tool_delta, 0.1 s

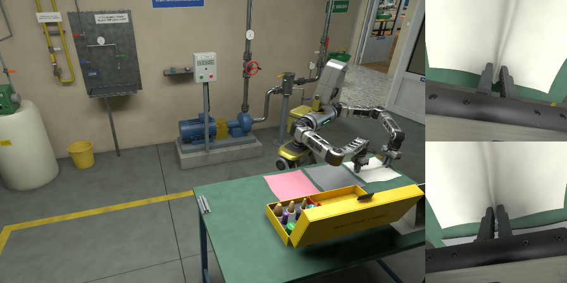R 895 1020 1418, 10 99 3, 27 0 -96, 8. L 1108 1021 1474, -9 100 -3, -28 0 96, 14. Base. Camera 1037, -1 49 87, 100 2 0

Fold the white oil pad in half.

R499500503501501500501 L499500504500500500494 B500500500
